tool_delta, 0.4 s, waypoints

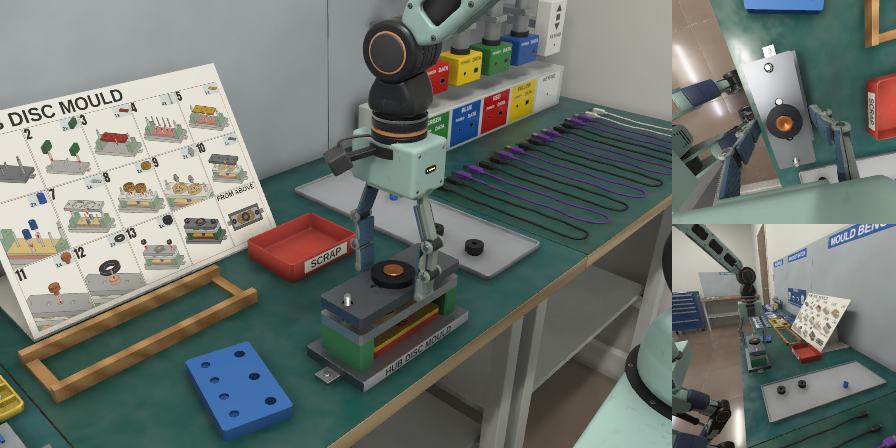R 72 456 743, 0 100 0, -70 0 71, 86. Base. Camera 561, 0 46 89, 100 0 0

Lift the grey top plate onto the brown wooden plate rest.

R500500501500500499474 B500499500
